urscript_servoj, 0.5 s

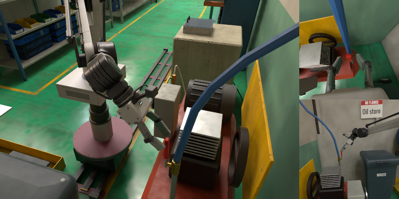R joints 55 41 103 37 67 -62, 659 -649 1056, 67 0 -74, 0 -100 0, 48. Torso joints 224. Base. Camera 769 -1091 1518, -26 77 -58, 95 32 0
servoj([0.9533, 0.7215, 1.7993, 0.6387, 1.1748, -1.0903])
rq_move(159)
set_torso([0.224])
set_base([0.000, 0.000, 0.0000])

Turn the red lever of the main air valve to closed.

servoj([0.9418, 0.7498, 1.8159, 0.6367, 1.1667, -1.0807])
rq_move(230)
